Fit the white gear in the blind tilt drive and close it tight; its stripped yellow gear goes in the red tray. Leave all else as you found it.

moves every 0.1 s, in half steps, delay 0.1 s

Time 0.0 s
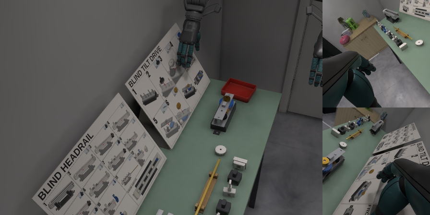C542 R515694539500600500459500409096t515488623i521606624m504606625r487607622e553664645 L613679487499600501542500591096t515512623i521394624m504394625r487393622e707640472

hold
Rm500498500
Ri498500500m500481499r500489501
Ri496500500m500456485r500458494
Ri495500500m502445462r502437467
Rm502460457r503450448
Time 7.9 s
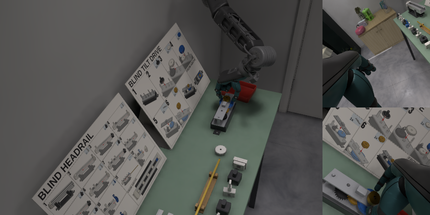C542 R544719505500600500409500541022t515521625i515572625m506543574r490540566e536645575 L631665478499600500525500597096t515512623i521394624m504394625r487393622e726626480

R485498510
R509498525t501507499
R511500538t500509499
R512502540t496509499e490484521
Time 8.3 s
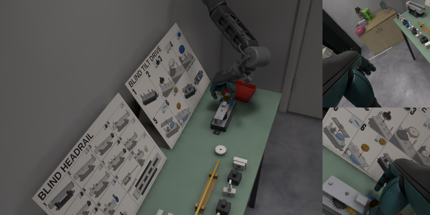C542 R541719506500600499409500541027t519515625i515572625m506543574r490540566e535644577 L631665478499600500525500597096t515512623i521394624m504394625r487393622e726626480

R526500526t494512498
R540498500t496512498
R553500472t499504499
R542500463t500498501
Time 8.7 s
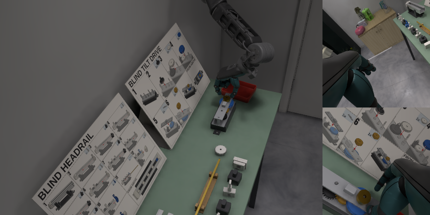C542 R546719511500600500409500541018t514525624i515572625m506543574r490540566e535643579 L630665479499600501525500597096t515512623i521394624m504394625r487393622e726626480

R507500467t501496501
R484498468
R485496455i502494499
R489498454t500499500i502490499
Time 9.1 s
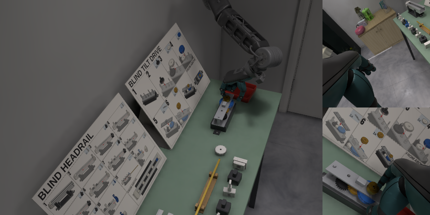C542 R549720505499600501409499542024t515522624i513579626m506543574r490540566e538647573 L631665479499600501525500597096t515512623i521394624m504394625r487393622e726626480

R477500477i503487499
R458500506i502488499
R447498525i502490499
R459498536i499499500
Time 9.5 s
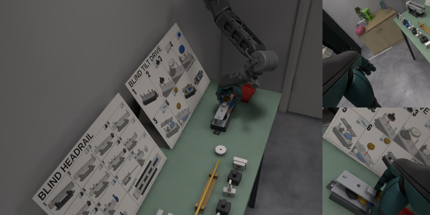C542 R544719500500600500409500541020t515522624i516570625m506543574r490540566e538646571 L631665478499600500525500597096t515512623i521394624m504394625r487393622e726626480

R494502535i499504501
R515502533i499505501
R512502540t496505499e490484521
R511504543t493505499
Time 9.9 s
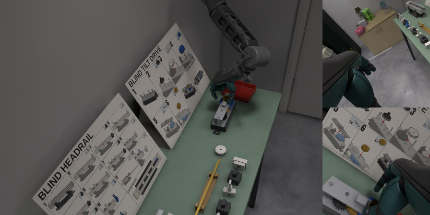C542 R541719506500600499409500541024t521518625i515571625m506543574r490540566e535644578 L631665478499600500525500597096t515512623i521394624m504394625r487393622e726626480

R528502527t492510499
R543500500t495511499
R552500470t500503500
R538500460t502499500
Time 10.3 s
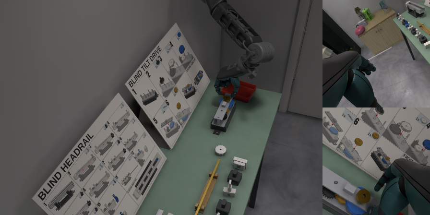C542 R546719511500600500409500541020t513523624i515572626m506543574r490540566e535643579 L630665479499600501525500597096t515512623i521394624m504394625r487393622e726626480

R507500467
R484498468t501498500
R485498455i502495499
R489498454i502491499
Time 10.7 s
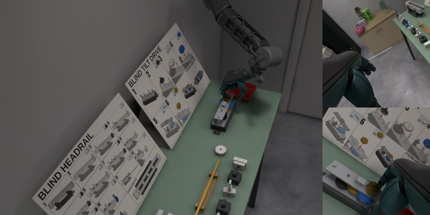C542 R549719506499600501409499542024t515522624i513579626m506543574r490540566e537647573 L631665479499600501525500597096t515512623i521394624m504394625r487393622e726626480

R477500477i502487499
R458500506i501488499
R445500526i502490499
R459498536i500499500
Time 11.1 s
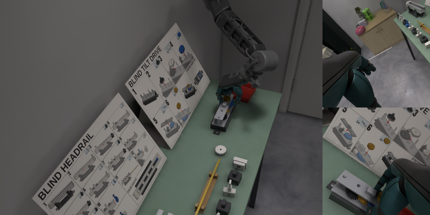C542 R544719500500600500409500541020t515522624i515570625m506543574r490540566e538646571 L631665478499600500525500597096t515512623i521394624m504394625r487393622e726626480

R494500535i499504500
R515502533i499505501
R512502540t496504500e490484521
R513502542t493505499
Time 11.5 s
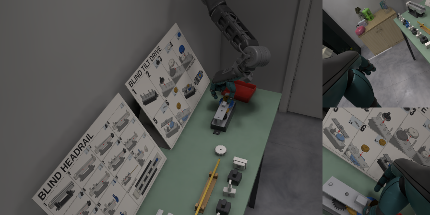C542 R541719506500600499409500541025t521517625i515571625m506543574r490540566e535643578 L631665478499600500525500597096t515512623i521394624m504394625r487393622e726626480

R526502526t492510499
R535502506t495511499
R527500497t499503500
R509500499t502499500
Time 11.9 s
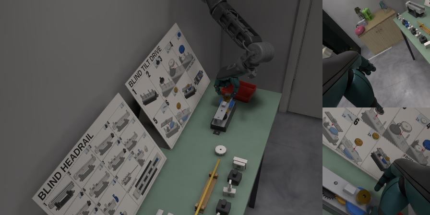C542 R546719511500600500409500541020t513523624i515572626m506543574r490540566e534643579 L631665479499600500525500597096t515512623i521394624m504394625r487393622e726626480

hold
hold
R522500478
R536500464
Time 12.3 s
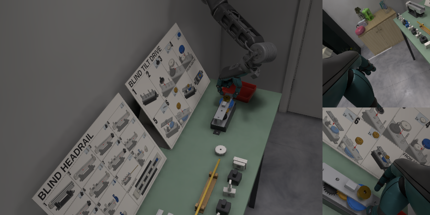C542 R547719511500600500409500541021t515522624i515572626m506543574r490540566e535643579 L631665478499600500525500597096t515512623i521394624m504394625r487393622e726626480

R518500462
R487500470t500499500
R484498461i502495499
R490496452i502492499
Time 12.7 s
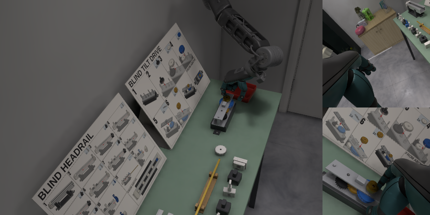C542 R550719506500600501409499542024t515522624i513579626m506543574r490540566e537647573 L631665479499600501525500597096t515512623i521394624m504394625r487393622e726626480

R481498467i503488499
R462500496i502486499
R449500521i502489499
R452500536i500498500
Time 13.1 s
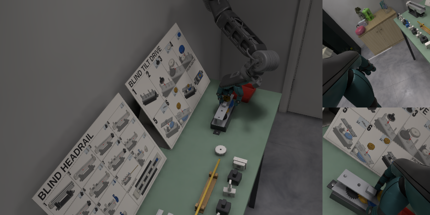C542 R545719500500600500409500541021t515521624i516571625m506543574r490540566e538646571 L631665478499600500525500597096t515512623i521394624m504394625r487393622e726626480

R483500535i499503500
R514500532i499505500e490486518
R517502537t497505500
R510502544t493505500
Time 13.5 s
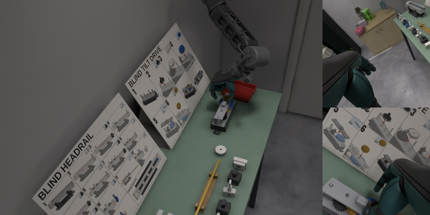C542 R540719506500600499409500541024t521518625i516571625m506543574r490540566e535643577 L631665478499600500525500597096t515512623i521394624m504394625r487393622e726626480

R522504533t492508499
R537502509t493511499
R551500476t498505499
R548500461t501500500
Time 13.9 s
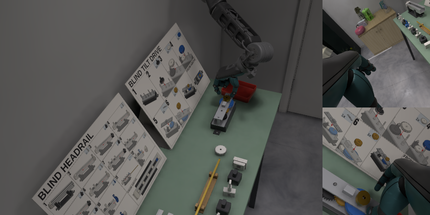C542 R545719512500600500409500541021t513522624i515572625m506543574r490540566e534643579 L630665479499600501525500597096t515512623i521394624m504394625r487393622e726626480

R517500465t503498500
R486498471i500498500
R484498461i501495500
R489498450i502492500
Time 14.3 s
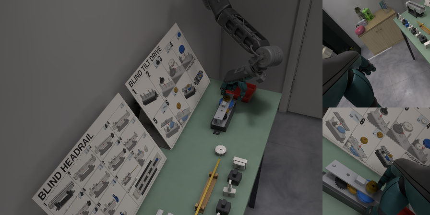C542 R550719506500600501409499542024t515522624i513578625m506543574r490540566e537647573 L631665479499600501525500597096t515512623i521394624m504394625r487393622e726626480

R481498467i503488500
R463500495i502486499
R449500521i502489499e482476527
R452498536i500498500
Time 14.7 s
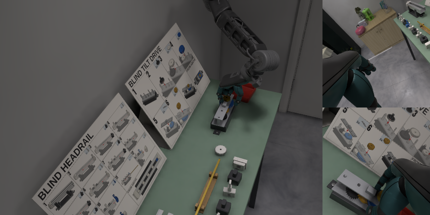C542 R545719500500600500409500541020t515522624i516571625m506543574r490540566e538647571 L631665478499600500525500597096t515512623i521394624m504394625r487393622e726626480

R483498535i499503500
R512502533i499505500
R515504538
R511504543t493504500
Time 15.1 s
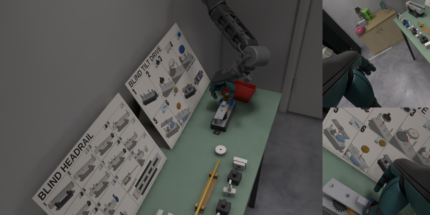C542 R540718506500600499409500541023t521518625i515570625m506543574r490540566e535643577 L631665478499600500525500597096t515512623i521394624m504394625r487393622e726626480

R522504533t490508499
R538502511t492511499
R551500479t498505499
R548500461t502500500
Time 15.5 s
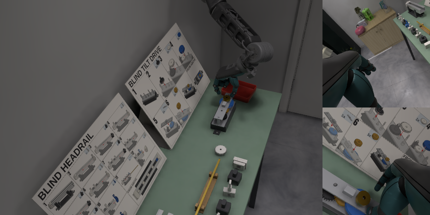C542 R545719512500600500409500541021t513522624i515572625m506543574r490540566e534643579 L631665479499600501525500597096t515512623i521394624m504394625r487393622e726626480

R516500463t503498500
R487498470
R484498461i502495500
R489498450i502492500
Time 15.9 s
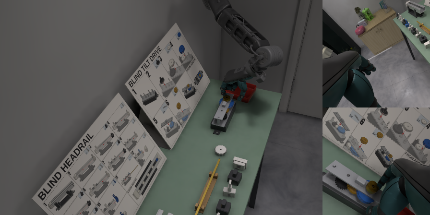C542 R550719506500600501409499542024t515522624i513578625m506543574r490540566e537647573 L631665479499600501525500597096t515512623i521394624m504394625r487393622e726626480

R481498467i503488500e502492484
R463500495i502486499
R448500522
R452500536i500498499
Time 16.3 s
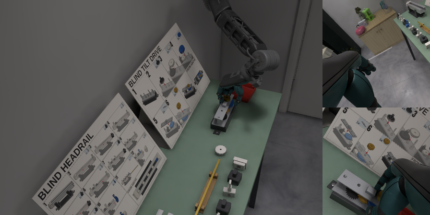C542 R545719500500600500409500541021t515522624i516571626m506543574r490540566e538646570 L631665478499600500525500597096t515512623i521394624m504394625r487393622e726626480

R484500537i499503500
R513500530i499504500
R514502536t496504500i499503501
R512502544t492504500
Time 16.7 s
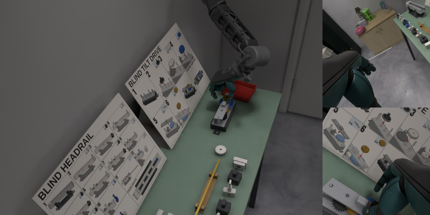C542 R540718506500600499409500541023t521518624i516570625m506543574r490540566e535643577 L631665478499600500525500597096t515512623i521394624m504394625r487393622e726626480

R522502533t490508499
R535502513t493511499
R530500495t499504500
R514500496t502500500
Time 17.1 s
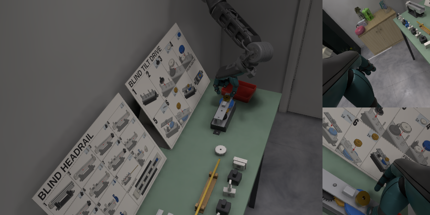C542 R545719512500600500409500541020t513522624i515572626m506543574r490540566e534643580 L631665479499600501525500597096t515512623i521394624m504394625r487393622e726626480

Rt503498500
Rt502498500
R504500495
R521500481
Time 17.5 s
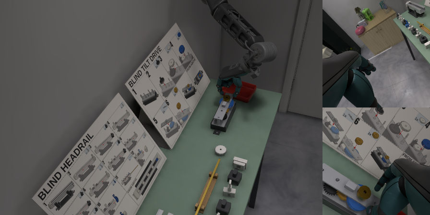C542 R547719511500600500409500541021t515522624i515572626m506543574r490540566e535643579 L631665478499600500525500597096t515512623i521394624m504394625r487393622e726626480

R535500465
R516500463
R487498470
R482498462i502495499e505498475
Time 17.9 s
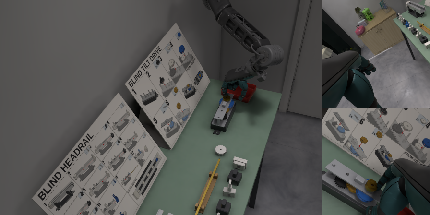C542 R551719507500600501409499541024t515521624i513577626m506543574r490540566e537647574 L631665479499600500525500597096t515512623i521394624m504394625r487393622e726626480

R489498450i502492499
R481498464i503488499
R463500495i502487499
R449500524i502490499
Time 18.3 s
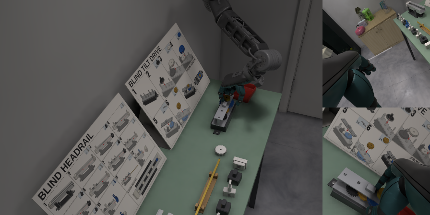C542 R547719499500600500409500541024t515521624i515577626m506543574r490540566e538646570 L631665478499600500525500597096t515512623i521394624m504394625r487393622e726626480

R451500539i500498500
R484500537i499503500
R513500530
R516502535t496504499i499503500
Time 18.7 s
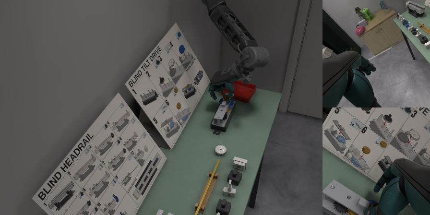C542 R539718505500600499409500541024t518518625i516569625m506543574r490540566e535643576 L631665478499600500525500597096t515512623i521394624m504394625r487393622e726626480

R511502543t492504499
R522502533t491508499
R537502509t493511499
R551500476t499505499
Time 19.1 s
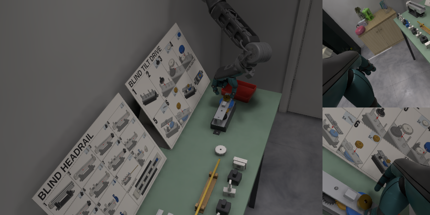C542 R543719512500600500409500541024t514519624i515572625m506543574r490540566e534642580 L631665479499600501525500597096t515512623i521394624m504394625r487393622e726626480

R548500461t502500500e518520455
R517500465t503498500
R486500471t502498501
R484498461i502495500
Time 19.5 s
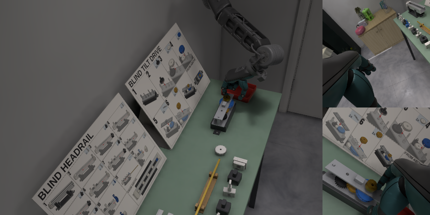C542 R551719507500600501409499541022t514523624i513577625m506543574r490540566e537646573 L631665479499600500525500597096t515512623i521394624m504394625r487393622e726626480

R489496450i502492500
R481498467i503488500
R462502496i502486499
R449502524i502489499
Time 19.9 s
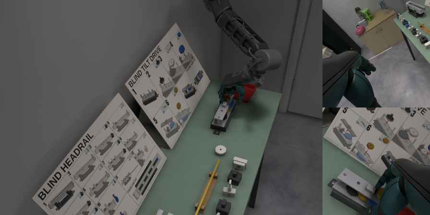C542 R547718499500600500409500541024t515522625i515577626m506543574r490540566e538646570 L631665478499600500525500597096t515512623i521394624m504394625r487393622e726626480

R452500536i500498500
R484500534i499503500
R513500530i499505500
R515502538
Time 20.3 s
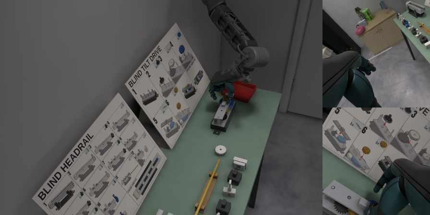C542 R539718505500600499409500541023t518518625i516569625m506543574r490540566e535643576 L631665478499600500525500597096t515512623i521394624m504394625r487393622e726626480

R511502546t492503499
R522502533t490507498
R537500509t492511498
R551500476t498505499e513518465
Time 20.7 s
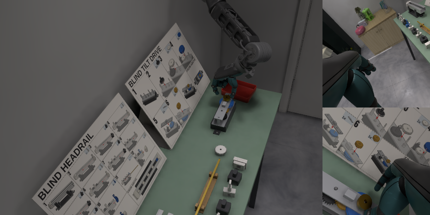C542 R543719512500600500409500541024t514519625i515572625m506543574r490540566e534642580 L631665479499600501525500597096t515512623i521394624m504394625r487393622e726626480

R548500461t502500500
R517500465t503498501
R487500470i500498500
R484498461i502494500
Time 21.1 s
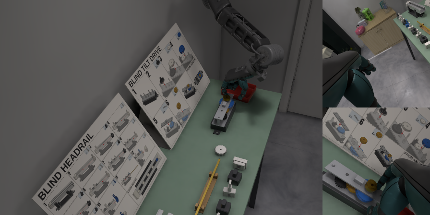C542 R551719507500600501409499541023t514522624i514577625m506543574r490540566e537646574 L631665479499600500525500597096t515512623i521394624m504394625r487393622e726626480

R490498452i502492500
R481500467i503487499
R463500495i502486499
R448500522i501489499
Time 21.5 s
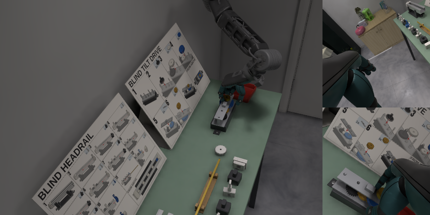C542 R547718499500600500409500541024t515521624i515576626m506543574r490540566e538647570 L631665478499600500525500597096t515512623i521394624m504394625r487393622e726626480

R452500536i500498500
R483500535i499504500
R514500532
R517502537t497504499
